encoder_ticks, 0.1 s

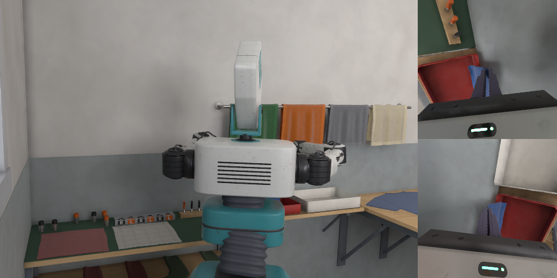R joints 92 26 -95 51 -84 46 -93, 769 -179 152, 59 30 -75, -67 -34 -66, 2. L joints 96 -6 -103 56 -119 83 3, 670 16 150, 59 30 -75, 67 34 66, 9. Torso joints 328. Base. Camera -1260 -12 609, 99 10 -13, 11 -99 2
3092,2349,962,2628,1098,2574,984,2,3143,1979,876,2684,699,2987,2080,9,328,0,0,2048

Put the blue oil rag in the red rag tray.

3079,2323,969,2588,1101,2562,963,0,3134,1975,868,2661,690,2970,2070,7,328,0,0,2048
